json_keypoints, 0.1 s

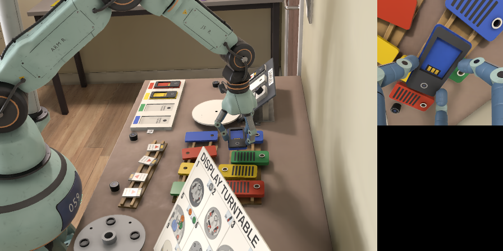R 516 232 95, 1 0 -100, 100 7 1, 57, tips 0 -41 147, 29 19 146, -28 19 146. Base. Camera 563 -831 803, -15 84 -53, 99 12 -10
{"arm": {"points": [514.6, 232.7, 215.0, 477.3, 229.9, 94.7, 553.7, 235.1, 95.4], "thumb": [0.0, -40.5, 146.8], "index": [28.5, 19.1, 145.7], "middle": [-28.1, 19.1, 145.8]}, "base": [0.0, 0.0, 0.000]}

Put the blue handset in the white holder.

{"arm": {"points": [477.3, 264.0, 215.0, 447.2, 256.4, 95.0, 507.0, 272.2, 95.0], "thumb": [0.0, -33.5, 145.6], "index": [26.7, 15.0, 144.9], "middle": [-26.1, 14.9, 144.9]}, "base": [0.0, 0.1, 0.000]}
